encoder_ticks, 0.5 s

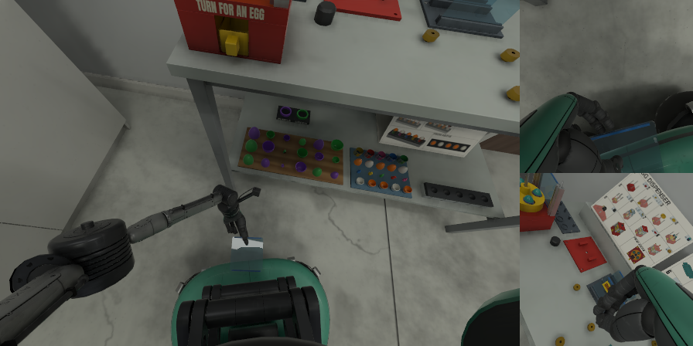R joints 145 75 -56 85 96 -116 1, 457 -440 1086, -1 0 -100, 96 26 0, 0, tips 15 43 124, 24 51 126, 7 51 125, -10 41 60, -22 41 55. L joints 56 10 -86 50 71 -64 55, 311 8 273, -87 -24 -43, -42 -11 90, 36, tips 15 -21 124, 23 -72 126, 6 -73 125, -10 -40 66, -21 -39 59. Torso joints 47. Base. Head -6 41. Camera 259 -9 1022, 39 -8 -92, -10 -99 5
3693,2901,1413,3017,3137,731,2059,0,15,43,124,24,51,126,7,51,125,-10,41,60,-22,41,55,2684,2167,1074,2622,2856,1324,2669,36,15,-21,124,23,-72,126,6,-73,125,-10,-40,66,-21,-39,59,47,0,0,2048,1979,2519

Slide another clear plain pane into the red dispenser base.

3693,2901,1413,3017,3137,732,2059,0,15,45,123,24,49,125,7,51,125,-10,41,60,-22,41,55,2684,2166,1074,2621,2856,1324,2668,24,15,-27,125,23,-63,126,6,-65,125,-10,-40,66,-21,-39,60,47,0,0,2048,1980,2519
